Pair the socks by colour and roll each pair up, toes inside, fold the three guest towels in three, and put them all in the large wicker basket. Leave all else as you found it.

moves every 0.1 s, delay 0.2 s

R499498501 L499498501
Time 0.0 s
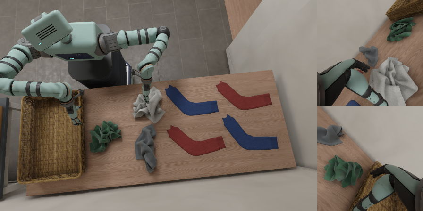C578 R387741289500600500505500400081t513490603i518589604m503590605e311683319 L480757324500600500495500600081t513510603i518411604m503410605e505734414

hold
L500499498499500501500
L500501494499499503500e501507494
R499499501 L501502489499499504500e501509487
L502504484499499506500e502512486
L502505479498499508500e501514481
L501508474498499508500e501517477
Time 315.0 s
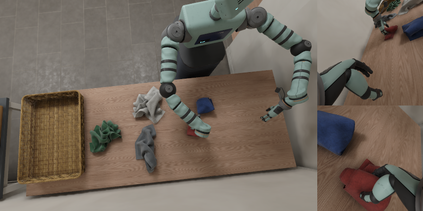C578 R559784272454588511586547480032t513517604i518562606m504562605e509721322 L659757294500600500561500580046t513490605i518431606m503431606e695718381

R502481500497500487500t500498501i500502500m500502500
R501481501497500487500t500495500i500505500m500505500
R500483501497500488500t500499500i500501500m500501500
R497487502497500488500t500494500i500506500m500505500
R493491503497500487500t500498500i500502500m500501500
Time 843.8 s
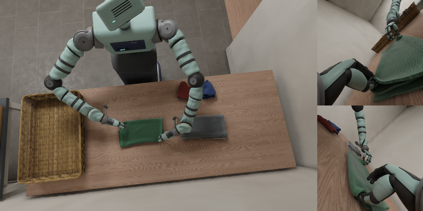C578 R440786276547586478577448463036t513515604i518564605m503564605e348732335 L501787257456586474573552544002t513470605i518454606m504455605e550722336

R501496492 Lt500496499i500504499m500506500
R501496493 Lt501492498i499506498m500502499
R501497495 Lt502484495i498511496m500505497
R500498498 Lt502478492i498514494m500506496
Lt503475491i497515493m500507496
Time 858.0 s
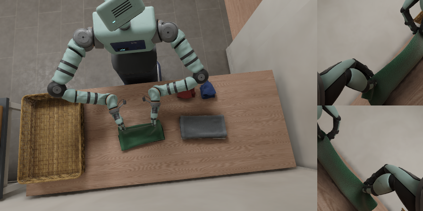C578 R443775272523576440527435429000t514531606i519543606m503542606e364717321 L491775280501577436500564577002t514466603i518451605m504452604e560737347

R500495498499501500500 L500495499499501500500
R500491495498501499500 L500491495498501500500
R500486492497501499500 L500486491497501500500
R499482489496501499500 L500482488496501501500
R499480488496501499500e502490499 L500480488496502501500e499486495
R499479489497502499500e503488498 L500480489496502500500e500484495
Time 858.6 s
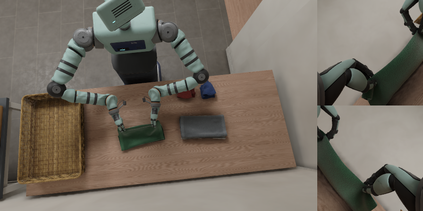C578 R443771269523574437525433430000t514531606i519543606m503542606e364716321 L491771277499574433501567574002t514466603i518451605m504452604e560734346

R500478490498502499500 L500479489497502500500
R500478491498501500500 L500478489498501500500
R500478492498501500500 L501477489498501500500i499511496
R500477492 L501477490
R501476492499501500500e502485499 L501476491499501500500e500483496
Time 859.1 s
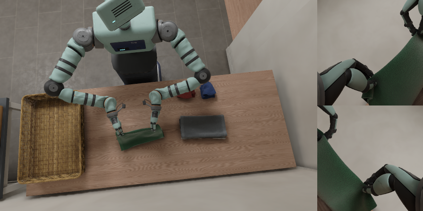C578 R443760263522571433523429433000t514531606i519543606m503542606e364709321 L491760270497571429503571571002t514466603i518451605m504452604e561726344

R501475493499502499500e503485499 L500475491499502500500e500481496
R500475494e502486500 L500475491e500483498
R500476494499501500500 L501475492499501500500e500485498
R500479496 L501479495
R500485498500501500500 L500485496500501500500
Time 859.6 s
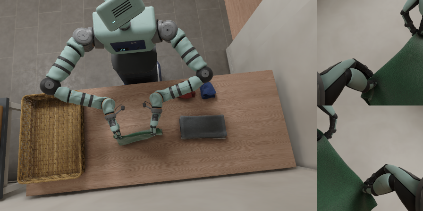C578 R444747258522570431520428433000t514531606i519543606m503542606e364701322 L492747264495570428505572569002t514466603i518451605m504452604e561717343

R500491499 L500491498
hold
hold
hold
hold
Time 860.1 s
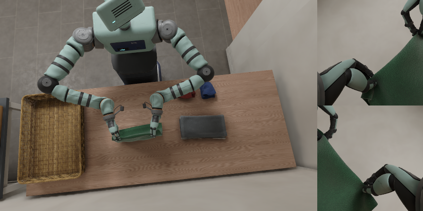C578 R444742256521570431520428433000t514531606i519543606m503542606e364699322 L492742262495570428505572569002t514466603i518451605m504452604e562715343

hold
R500498502
hold
hold
hold
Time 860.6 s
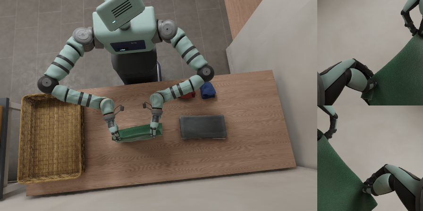C578 R444742257521570431520428433000t514531606i519543606m503542606e364699322 L492742262495570428505572569002t514466603i518451605m504452604e562715343

hold
hold
hold
hold
hold
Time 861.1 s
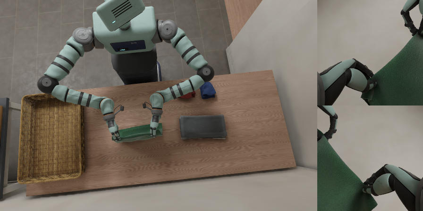C578 R444742257521570431520428433000t514531606i519543606m503542606e364699322 L492742262495570428505572569002t514466603i518451605m504452604e562715343

hold
hold
R500491502 L500491502
R500483503 L500483502
R501475504499500500500e500485503 L501475503
R501469504e500482504 L501468504499500500500
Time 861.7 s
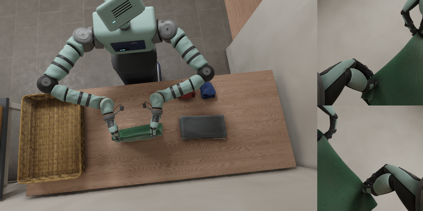C578 R444739257521570431520428433000t514531606i519543606m503542606e363697323 L492739262495570428505572569002t514466603i518451605m504452604e562713343

R501466504e499482505 L501466504
R501467504499500500500e499483505 L501466503499500500500
R500466503e499482506 L501465503e501490502
R500466504499501500500e500483506 L500466503499501501500e500480503
R501466504e500484506 L501466503
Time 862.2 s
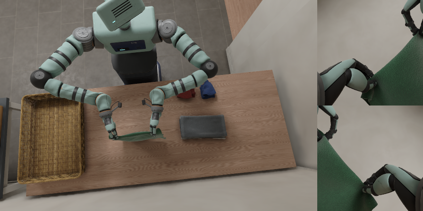C578 R444722258521569430520427434000t514531606i519543606m503542606e362687326 L492722264495569428505573569002t514466603i518451605m504452604e563704345

R501466504e500483507 L501466504499500500500
R501466504499500500500 L501466504
R501466504 L501466503499500500500
R501466504499500499500 L501466503
R501467504 L501468503
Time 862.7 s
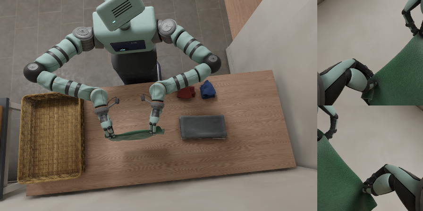C578 R445704260520568429519427435000t514531606i519543606m503542606e362678330 L493703265494568427505574567002t514466603i518451605m504452604e564693347

R500473504499501500500e502487506 L500473503499500500500e498486504
R500481503 L500480503
R500489502 L500489502
L500496501
hold
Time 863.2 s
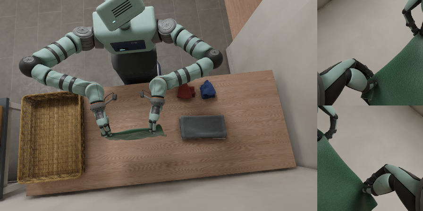C578 R445692261520567429518426435000t514531606i519543606m503542606e362672333 L493692266494567426505574567002t514466603i518451605m504452604e563686349

hold
R500498502
hold
hold
R500498502 L499498503
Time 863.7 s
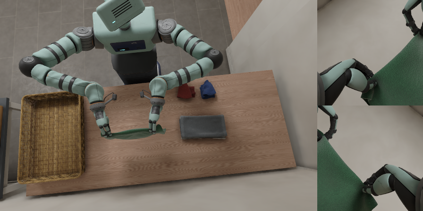C578 R445692261520567428518426436000t514531606i519543606m503542606e362672333 L493692266494567426505574567002t514466603i518451605m504452604e563686349

R500498502
hold
hold
hold
hold
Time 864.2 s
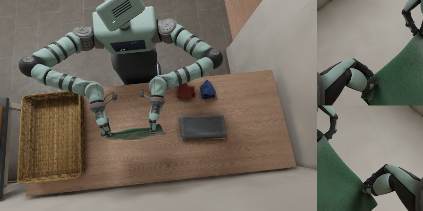C578 R445691261520567428518426436000t514531606i519543606m503542606e362672333 L493692266493567426505574567002t514466603i518451605m504452604e563686349

hold
hold
hold
hold
hold
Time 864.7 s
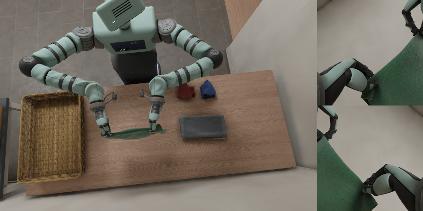C578 R445691261520567428518426436000t514531606i519543606m503542606e362672333 L493692266494567426505574567002t514466603i518451605m504452604e563686349

hold
hold
B500496500
B500490500
B500483500
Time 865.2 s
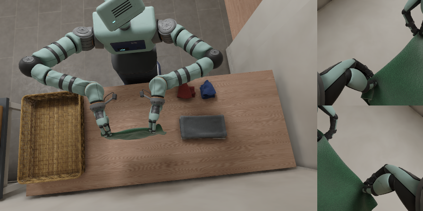C578 R445691261520567428518426436000t514531606i519543606m503542606e361672333 L493692266493567426505574567002t514466603i518451605m504452604e563686349

B501475500
B501467499
B501461499
B501455500
B501449500
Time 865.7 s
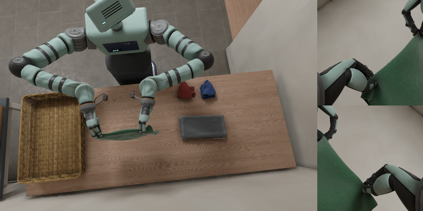C578 R429692259520567428518426435000t514531606i519543606m503542606e346672332 L477692264493567426506574567002t514466603i518451605m504452604e547686347

B501444499
B501440499
B501437500
B502434500
B502432499
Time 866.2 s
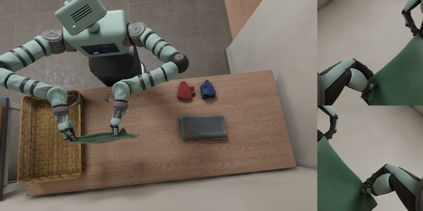C578 R398691255520567428518426435000t514531606i519543606m503542606e314672328 L446692260493567426506574567002t514466603i518451605m504452604e516686343

B501430499
B501430499
B502431499
B502432499
B501434500
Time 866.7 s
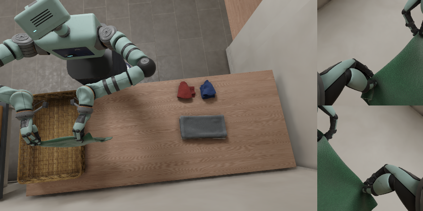C578 R358691250520567428518426435000t514531606i519543606m503542606e276672323 L406691255493567426506574567002t514466603i518451605m504452604e478686338

B501437500
B501442499
B501446499
B501451500
B501456500
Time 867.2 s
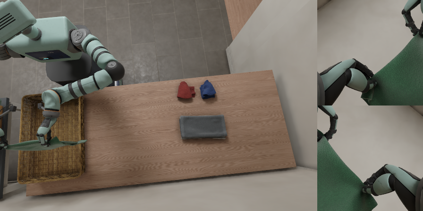C578 R324691246519567428517426435000t514531606i519543606m503542606e242672319 L372691251493567426506574567002t514466603i518451605m504452604e444686334

B501463499
B501470499
B501477500
B500484500
B500492500
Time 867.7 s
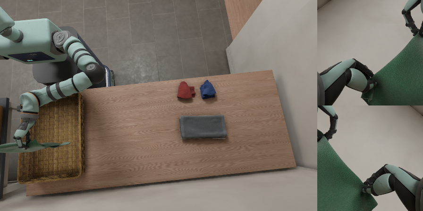C578 R304692244519567428517426435000t514531606i519543606m503542606e223672317 L352691248493567426506574567002t514466603i518451605m504452604e424686331

hold
hold
hold
hold
L498498501
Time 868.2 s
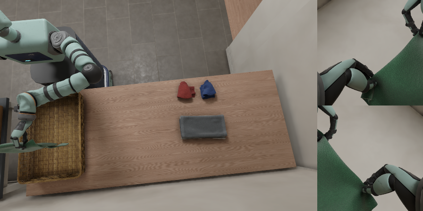C578 R304691244519567428518426435000t514531606i519543606m503542606e221672317 L352692248493567426506574567002t514466603i518451605m504452604e422686331

hold
hold
hold
hold
hold
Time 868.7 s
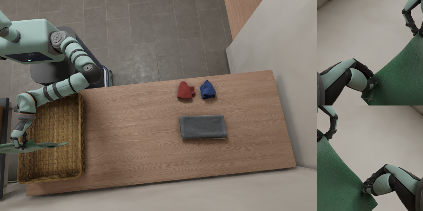C578 R303691244519567428518426435000t514531606i519543606m503542606e221672317 L351692248493567426506574567002t514466603i518451605m504452604e422686331

hold
hold
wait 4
R498502507 L498503507
R497507513 L497508513
R496511518501500500500 L496513519501500500500
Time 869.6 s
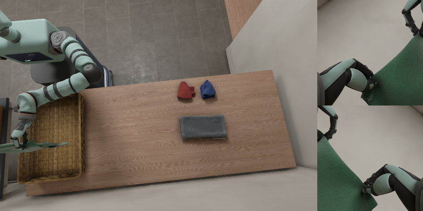C578 R303692244519567428518426435000t514531606i519543606m503542606e220672317 L351692248493567426506574567002t514466603i518451605m504452604e422686331

R495515522 L495517523
R495517523502499501500 L496519524502500499500
R496517522 L496520522
R497518520502500500500e497502501 L496520520502500500500
R498519519503500500500 L497521519503500500500
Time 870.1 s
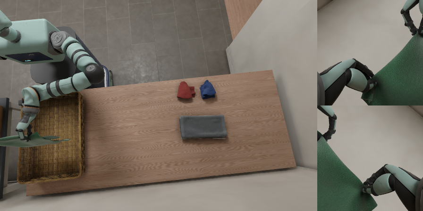C578 R301700254519569430519427434000t514531606i519543606m503542606e216675319 L349701259493569428507573568002t514466603i518451605m504452604e425690332

R498519519503500501500 L498522519503500499500e503505500
R498520519503500501500 L499522519504500499500e500506499
R499520517504500501500 L499522517504500500500e502508499
R499519514503500501500 L498521514503500500500e500510497
R500517509502500501500 L499519509e500509497
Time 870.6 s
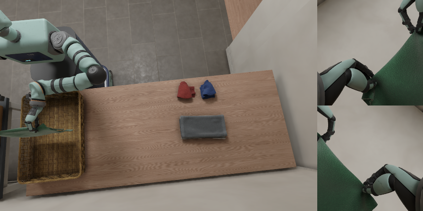C578 R299712265519572433519431430000t514531606i519543606m503542606e215677318 L348714269493573431507569572002t514466603i518451605m504452604e426694331

R500516504 L500517504501500500500
R500514499 L500514499
R501513495 L500513495
R501511492 L500511492t500489496
R501510490 L501509490
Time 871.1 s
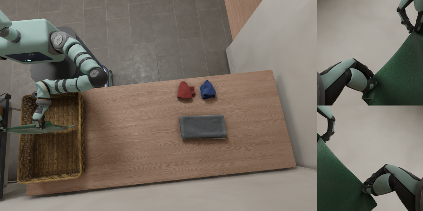C578 R299722267518574435520433429000t514531606i519543606m503542606e216681315 L347725271493574433507567574002t514466603i518451605m504452604e425699330

R501508488 L501508488
R501507488 L501507488
R501506487 L502506487
R502506485e505502495 L502505485
R502506484 L502506485
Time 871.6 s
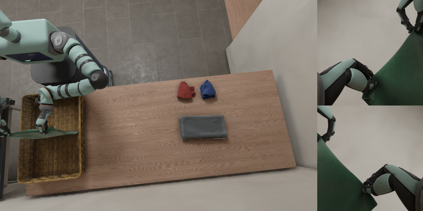C578 R300727260518574435520433429000t514531606i519543606m503542606e217686312 L348730264493574433507567574002t514466603i518451605m504452604e425703328

R502506485500500500500 L502507485500500500500
R502509486501500500500 L502510485501500500500
R502512486502500500500 L502512486502500500500e496503496
R502513486502500501500 L502513486502500500500e495502495
R502514486502500501500 L502513486503500499500
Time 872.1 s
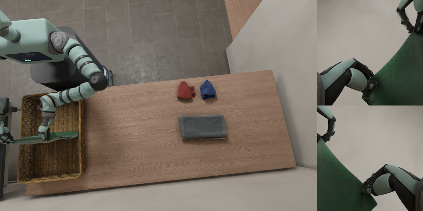C578 R301733251518575436520434428000t514531606i519543606m503542606e221688309 L349736255493575434507566575002t514466603i518451605m504452604e423705327

R502515486503500501500 L502515486503500499500
R503515486503500501500e510506493 L502515486503500500500
R503515485503500501500e511505493 L503515486504500500500
R502515485504500501500e512506493 L503515486504500500500
R502516485504500501500e512507493 L502516485504500500500
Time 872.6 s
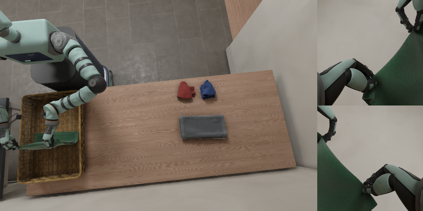C578 R303742242516579441521438424000t514531606i519543606m503542606e225692305 L351745247494579439507561579002t514466603i518451605m504452604e420708324

R502517485504500501500 L502516485504500499500
R502517485505500501500 L502516485505500499500
R502517485505500501500 L502516485505500500500
R503517486505500501500 L502515486504500500500
R503516487505500501500 L502515487505500499500
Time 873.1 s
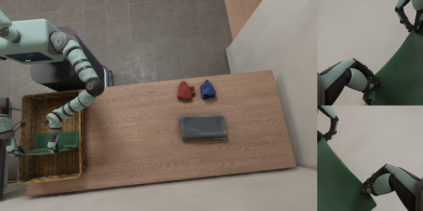C578 R304753233515584448523446419000t514531606i519543606m504542606e231696302 L352755238495584446508554584002t514466603i518451605m504452604e416711321

R502515487504500501500 L502514487505500499500e487501492
R501515488504500502500 L502513488505500499500e487500492
R501514489505500502500 L502513488505500499500t500488495m500504499e487502493
R502513489505500501500 L501512489505500500500e486503493
R502513489505500501500 L501511490505500500500
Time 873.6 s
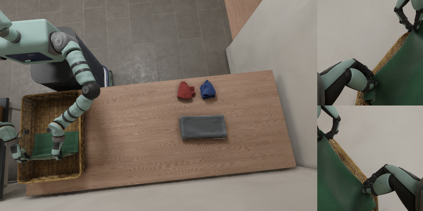C578 R305763225512589456524455414000t514531606i519543606m504541606e239700299 L353765230496589455508545589002t514466603i518451605m504452604e410712317

R501513490505500502500 L501511490505500499500
R501513490505500502500 L501512490505500499500i499511496
R501513490505500501500e521505496 L502511490505500499500
R501512491505500501500 L502510491505500499500
R501511492505500502500 L501510491505500500500t501487495
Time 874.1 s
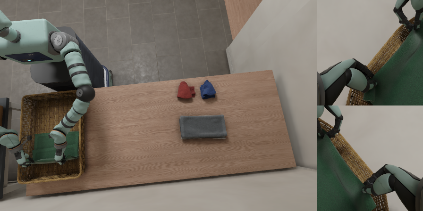C578 R306772219510593466525464410000t514530606i519543606m504541606e248703297 L354773223497593464509536593002t514467603i517452605m504453604e403713314

R501511492505500502500 L501509492505500500500
R501510493505500501500 L500509493505500499500
R501507495504501501500 L500507495504500499500
R500505497502501501500 L500503497503500500500
L500500500
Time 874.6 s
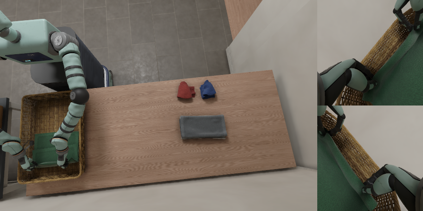C578 R307779214507597475526474407000t514530606i519543606m504541605e258705297 L355779218497596474509526596002t514467604i517452605m504453604e394715311

hold
R500498503500500500500
hold
R499499502
R499499502
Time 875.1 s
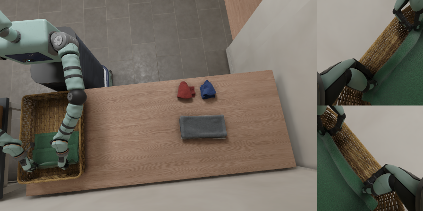C578 R307780213507597476526476407000t514530606i519543606m504541605e259706297 L355780217497597476509525596002t514467604i517452605m504453604e393715311

hold
hold
R500499502501500500500t500517494i498491496m500497498 L499499501501500499500
R500500501t499509497i499497498m500501499 L499499500t501487495
R500501501501500501500t499499499i499508501m500509500e504508500 L499499500502500500500t500492497i500507497m500501499
R500500501502500501500t499504499i499502500m500503500e504509500 L499499500502500500500t499500499i501500499m500497500
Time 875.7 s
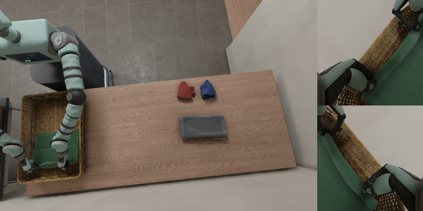C578 R308780212507597477526476406000t514530606i518543606m503542605e260706297 L355780217498597476510524597002t514467604i517452605m504453604e392715310

R501499500502500501500t499499498i499511500m500508500 L499498499502500499500t499507501i501495500m500494501
R501497499502500500500t500503498i500507499m500501500 L499498499502500499500
R501496500502500500500t500497498i500511496m500506500 L499496499502500500500t499511501i500491501m500492501
R500494500502500501500t500499500i500503499m500501500 L499494499502500500500t500505500i500496500m500497500
R500491501502500501500t500493500i500505500m500506500 L500491500502500499500t500506500i500495500m500495500
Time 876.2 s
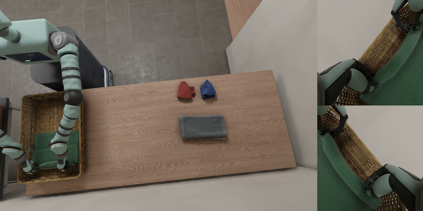C578 R308780211505598481526481405007t513531604i517551605m503549605e262709297 L354780215498598481510519598015t513474604i518447605m504447605e388715309

R499487503502500500500t500494501m500505500 L500487502502500500500t500502500i500499500m500498500
R498481505502500500500t500491501i500505501m500508500 L500481505502500500500t500503500i500497500m500496500e500489499
R498476506502500501500t500496500i500502500m500503500 L500477507502499499500
R499477508t500495500i500504500m500504500 L500478508502499500500t500502500i500498500
R499483510501500500500t500498500i500501500 L499484510502500500500t500502500i500498500m500498500
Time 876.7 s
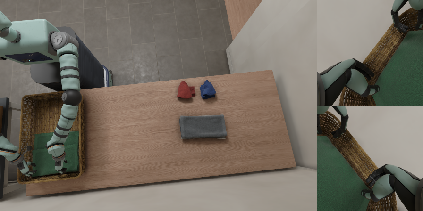C578 R308773211504599486526485405023t512522605i517558605m503557605e260704297 L355772216499599485509515598025t512480604i518442605m504441605e388710309

R499491515502500500500t500497500i500503500m500503500e496486501 L498491514
R499496521t500497500i500502500m500503500 L496497520501500500500t500502500i500498500m500498500
R498499529501501501500i500502500 L494499528
R498499537501502501500i500502500m500502500e489480504 L492498534501500500500t500502500i500498500
R498499541e484483505 L491499538502500500500m500499500
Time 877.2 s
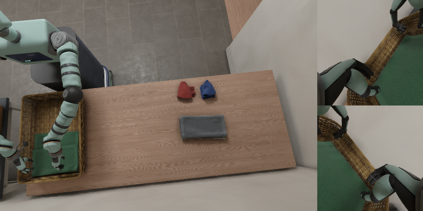C578 R307769220503599488526487404030t512518604i518561605m503561605e256693298 L353769224499599487509513599030t512482604i518439605m504439605e395702311

R498499542502501500500t500499500 L490499539m500499500
R498500539 L492500537502499500500e509490505
R498501535 L494501533e506491504
R498503530502501501500 L497503529502500499500
R498505526 L498505526
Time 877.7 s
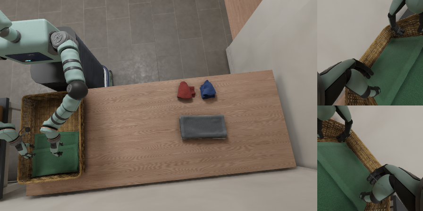C578 R306769241503599489524489404032t512517604i518562605m503562605e247685301 L348769244499599489508511599032t512483604i518438605m504438605e403696315

R497508524502500500500 L500507524502500500500
R496511523 L500511523
R495514522 L501515522
R494517521501500501500 L502517521501500500500
R494519519502500501500 L503519520502500500500
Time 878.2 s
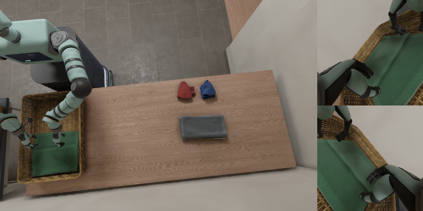C578 R304775254502600491524491403032t512517604i518562605m503562605e243686301 L348775257500600491508509599033t512483604i518438605m504438605e407698317

R494520517e498513497 L503519517
R495516512e500512497 L503516513501500500500
R497511509 L503511510
R498505505501500500500 L502505506
R499500502
